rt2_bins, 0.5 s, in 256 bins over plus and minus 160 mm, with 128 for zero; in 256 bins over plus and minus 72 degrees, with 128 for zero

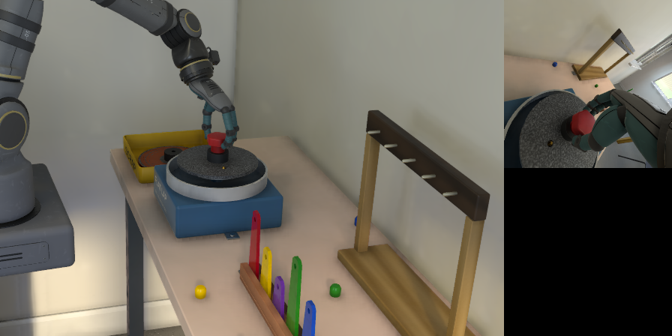R 478 36 155, 0 1 -100, 34 -94 0, 41, tips 10 13 104, 19 66 106, 4 67 106. Base. Camera -46 -1359 742, 36 84 -40, 93 -37 5

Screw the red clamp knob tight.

0 128 128 145 128 128 128 27 130 116 128 127 139 128 127 140 128 128 128 128
